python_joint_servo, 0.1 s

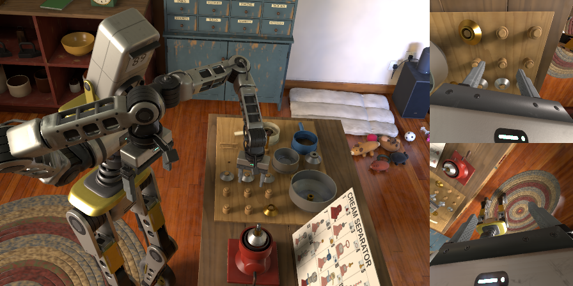R joints 158 36 -122 90 -39 105 -134, 354 -192 1330, 0 0 -100, 0 -100 0, 110. L joints 87 74 -112 117 -102 69 -25, 352 328 891, 0 0 -100, -94 -35 0, 68. Torso joints 466. Base. Camera 840 -676 2036, -41 63 -66, 82 57 4
right.servo_j([2.754, 0.620, -2.122, 1.574, -0.674, 1.832, -2.338])
right.gripper.move(0.110)
left.servo_j([1.523, 1.297, -1.947, 2.040, -1.786, 1.198, -0.428])
left.gripper.move(0.068)
torso.move(0.466)
base.move(0.000, 0.000, 0.000)

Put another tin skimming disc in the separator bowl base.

left.servo_j([1.490, 1.461, -1.963, 2.060, -1.817, 1.161, -0.562])
